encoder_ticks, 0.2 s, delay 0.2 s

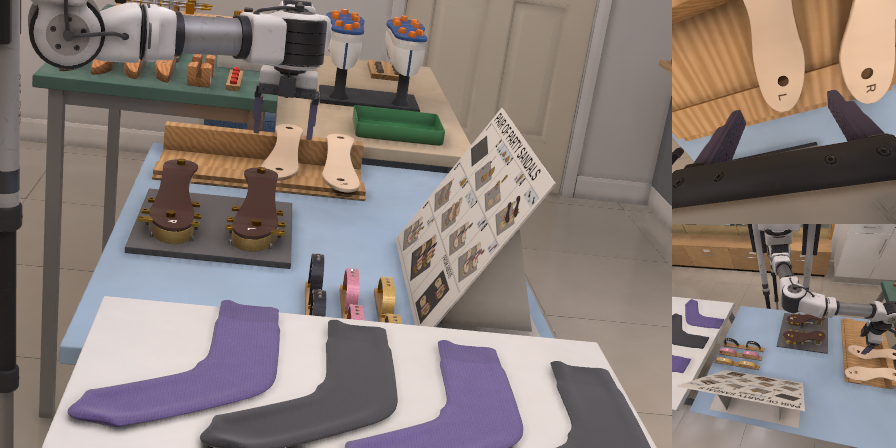R joints -14 90 -94 82 -89 86 9, 582 480 109, 0 0 -100, 100 -7 -1, 94. Torso joints 602. Base. Camera 543 -1630 687, 7 94 -34, 99 -4 12
1894,3070,977,2979,1031,3023,2153,94,602,0,0,2048

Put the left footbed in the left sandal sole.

1828,3034,954,2884,1010,2992,2134,94,602,0,0,2048
